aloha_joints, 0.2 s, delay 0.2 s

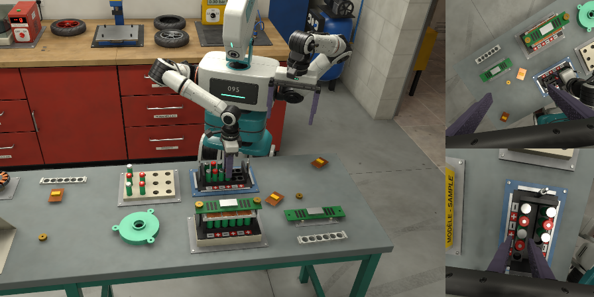R joints 118 2 -113 96 -63 67 -29, 381 41 73, 0 0 -100, -93 -38 0, 36. L joints 155 28 -133 70 141 -107 28, 437 251 395, 0 0 -100, 0 -100 0, 128. Torso joints 337. Base. Camera 1633 279 1094, -80 -17 -58, -23 97 4
[2.703, 0.484, -2.319, 1.220, 2.467, -1.869, 0.491, 1.00, 2.052, 0.041, -1.976, 1.684, -1.097, 1.178, -0.511, 0.28, 0.337, 0.000, 0.000, 0.000]

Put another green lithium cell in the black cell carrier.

[2.703, 0.482, -2.318, 1.218, 2.467, -1.869, 0.491, 1.00, 2.139, 0.153, -1.928, 1.701, -1.023, 1.281, -0.595, 0.28, 0.337, 0.000, 0.000, 0.000]
